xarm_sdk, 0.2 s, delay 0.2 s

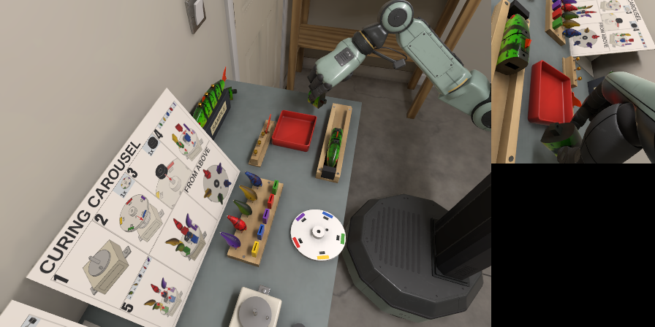R 555 -6 86, 38 -18 -91, 55 83 6, 11, tips 20 35 148, 21 77 150, 9 54 76, -13 51 68. Base. Camera 507 693 669, 24 -55 -80, -94 -32 -6
arm.set_servo_cartesian([555.3, -6.1, 86.0, 176.1, 24.6, 144.7])
arm.set_gripper_position(80)
arm.move_thumb(19.6, 35.1, 148.1)
arm.move_index(21.1, 76.7, 149.8)
arm.move_middle(8.5, 53.6, 76.1)
arm.move_ring(-13.5, 51.3, 67.6)
base.move(0.0, 0.0, 0.0)

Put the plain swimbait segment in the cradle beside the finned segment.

arm.set_servo_cartesian([535.7, 9.8, 89.0, 175.6, 24.9, 128.3])
arm.set_gripper_position(0)
arm.move_thumb(21.1, 46.8, 145.3)
arm.move_index(22.7, 65.6, 146.7)
arm.move_middle(8.5, 53.2, 76.3)
arm.move_ring(-13.4, 50.5, 68.0)
